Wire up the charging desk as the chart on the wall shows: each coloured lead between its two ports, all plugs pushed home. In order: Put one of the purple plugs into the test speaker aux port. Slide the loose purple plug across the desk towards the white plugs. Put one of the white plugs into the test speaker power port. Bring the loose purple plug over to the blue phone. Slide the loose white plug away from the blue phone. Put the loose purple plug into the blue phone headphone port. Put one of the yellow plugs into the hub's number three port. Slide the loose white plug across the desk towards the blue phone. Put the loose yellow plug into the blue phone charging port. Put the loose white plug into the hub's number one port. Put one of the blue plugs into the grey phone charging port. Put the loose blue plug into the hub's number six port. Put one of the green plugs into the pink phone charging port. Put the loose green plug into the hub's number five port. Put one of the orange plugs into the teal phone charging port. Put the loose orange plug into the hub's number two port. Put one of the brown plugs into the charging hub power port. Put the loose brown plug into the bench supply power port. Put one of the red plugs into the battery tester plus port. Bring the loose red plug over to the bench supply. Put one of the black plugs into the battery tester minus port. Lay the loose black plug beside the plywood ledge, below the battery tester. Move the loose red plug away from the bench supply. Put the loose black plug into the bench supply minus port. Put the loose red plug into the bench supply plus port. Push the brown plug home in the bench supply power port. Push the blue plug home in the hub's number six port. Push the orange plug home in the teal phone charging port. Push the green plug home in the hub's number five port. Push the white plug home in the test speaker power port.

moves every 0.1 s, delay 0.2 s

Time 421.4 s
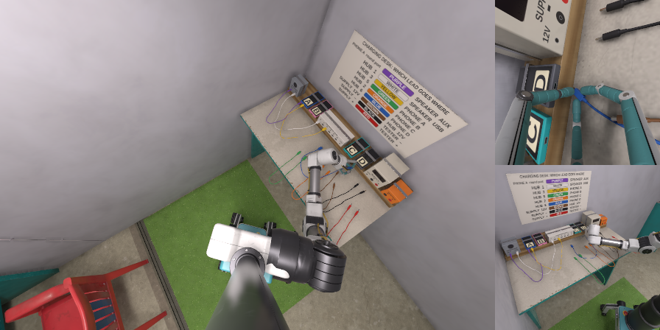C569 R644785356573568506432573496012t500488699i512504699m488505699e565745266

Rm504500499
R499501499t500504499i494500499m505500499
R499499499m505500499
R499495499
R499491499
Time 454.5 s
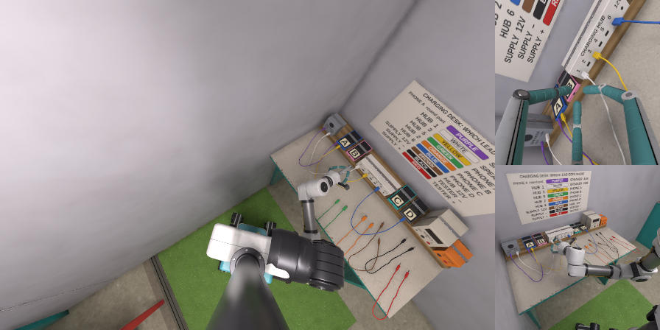C569 R625758344576544548463590477023t500482700i515509700m484508700e564749222

hold
hold
hold
hold
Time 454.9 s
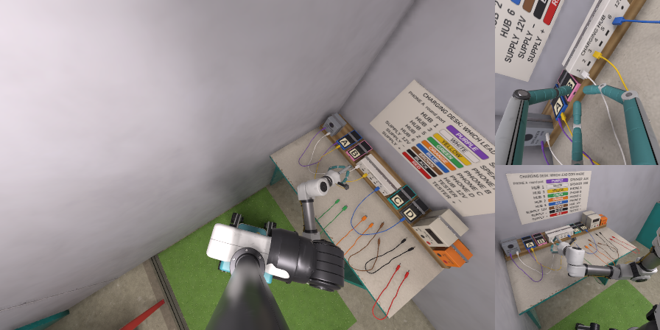C569 R624758344576544548463590477023t500482700i515509700m484508700e564750223

hold
R500500497
R504500492e510496492
R508500486e518492485
R513499479500501500500e527487477
R516498473e534482470
R518496468501501501500e542476465
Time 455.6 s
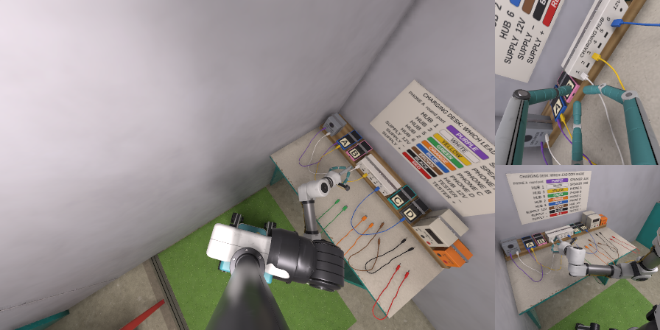C569 R626758341576544548463590477023t500482700i515509700m484508700e568748218

R517495465500500501500e548469461
R515493465500499502500e552461460
R512491467499498502500e554454462
R508490469498497503500e555448466
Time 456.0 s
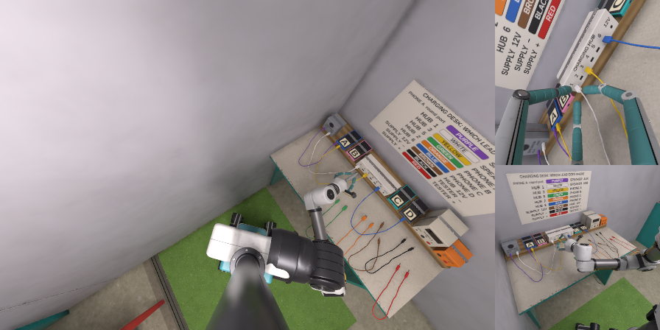C569 R632756331576544548462590477023t500482700i515509700m484508700e583738206

R503490472498497504500e554444472
R498490476497496504500e552442478
R493492480496496504500e549442485
R490494483496496504500e544444491
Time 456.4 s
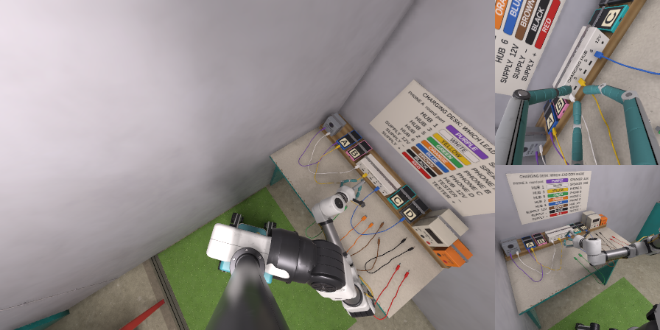C569 R635753322572548550460588475023t500482700i515509700m484508700e600721196

R487496486495496505500e538449496
R487497488496497505500e531455500
R488498491496497504500e525462502
R490500494497498503500e518471502
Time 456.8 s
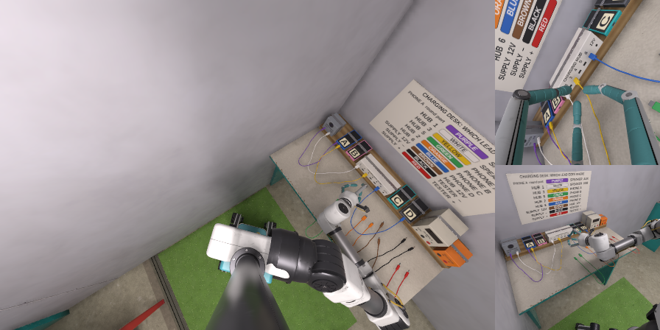C569 R631751316567553551457585469023t500482700i515509700m484508700e612705195

R493500496e511481502
hold
hold
R498501500
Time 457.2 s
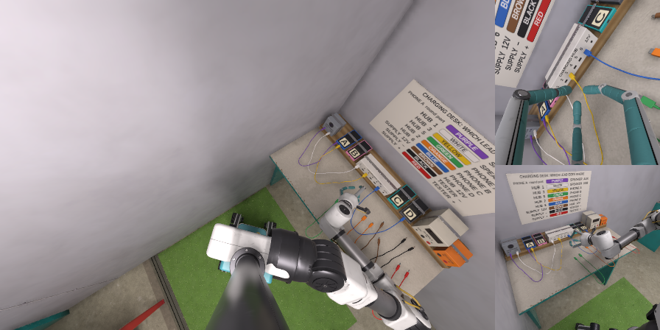C569 R628751314564557551455582465023t500482700i515509700m484508700e617698196

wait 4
R498501501
hold
R498502501
hold
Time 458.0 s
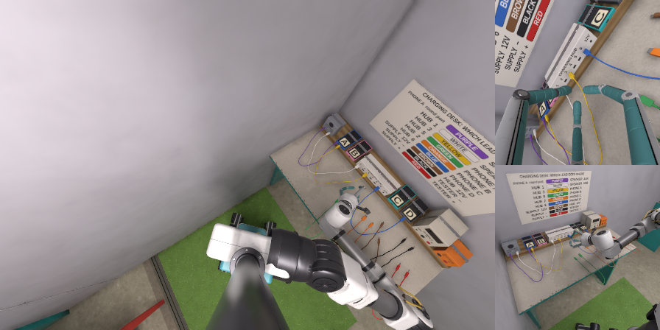C569 R628751314564557551455582465023t500482700i515509700m484508700e617698196

hold
hold
R493505496498499502500
R487510491496498504500
R478516483493497507500
